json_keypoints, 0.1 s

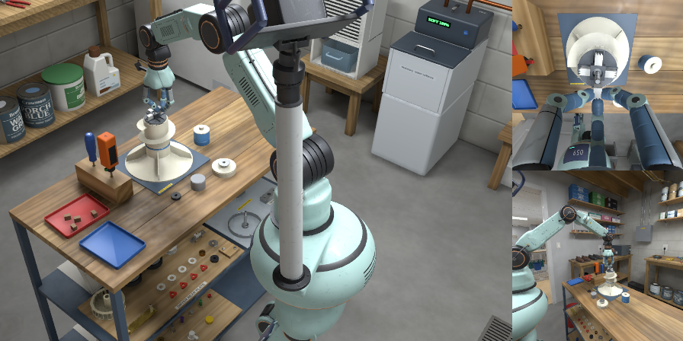R 537 -245 1019, 1 0 -100, -70 -71 0, 6, tips 0 -13 146, 12 6 146, -6 4 143. Base. Camera -331 1098 2045, 29 -72 -63, -92 -40 3
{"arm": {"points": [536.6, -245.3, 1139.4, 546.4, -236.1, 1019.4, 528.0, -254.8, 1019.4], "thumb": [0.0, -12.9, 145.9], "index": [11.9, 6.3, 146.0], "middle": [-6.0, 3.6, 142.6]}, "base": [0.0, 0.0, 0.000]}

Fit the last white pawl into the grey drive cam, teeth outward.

{"arm": {"points": [533.9, -243.8, 1137.4, 543.8, -237.7, 1017.5, 529.6, -251.7, 1017.3], "thumb": [0.0, -3.8, 141.8], "index": [1.0, -5.6, 138.1], "middle": [-3.1, 1.7, 140.7]}, "base": [0.0, 0.2, 0.000]}
